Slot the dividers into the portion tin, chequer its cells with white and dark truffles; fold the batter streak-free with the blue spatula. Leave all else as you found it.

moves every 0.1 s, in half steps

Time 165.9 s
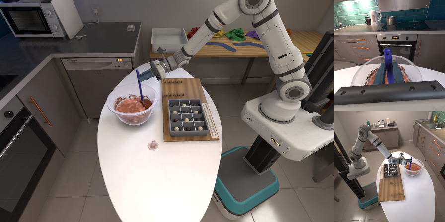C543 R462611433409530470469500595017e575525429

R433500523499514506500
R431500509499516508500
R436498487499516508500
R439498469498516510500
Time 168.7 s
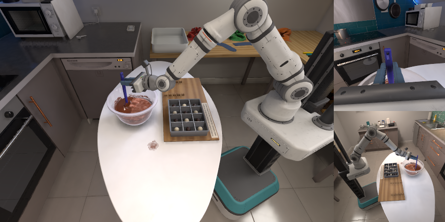C543 R447611426411523539540499592017e564532405

R562498468496510494500
R566500470494510493500
R564500469494510493500
R563500475495512491500
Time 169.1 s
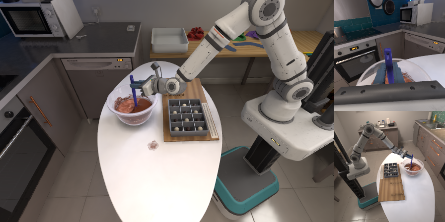C543 R460611420415528544546500589017e570526400

R554500496496512494500
R544500519497514497500
R518500547500514500500
R494500563503514503500
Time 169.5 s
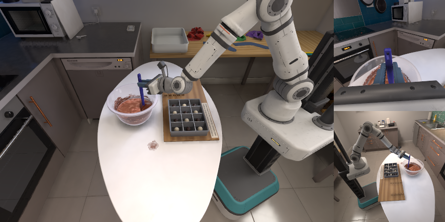C543 R467611425420530552554501584017e574523400

R472498564504514506500
R458498556506516507500
R444498539508516508500
R435500524508516508500
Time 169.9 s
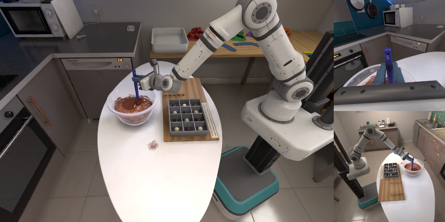C543 R458611435425524561563500577017e567529403

R429500503506514507500
R434498486504514506500
R467498466501512503500
R505498450496512498500
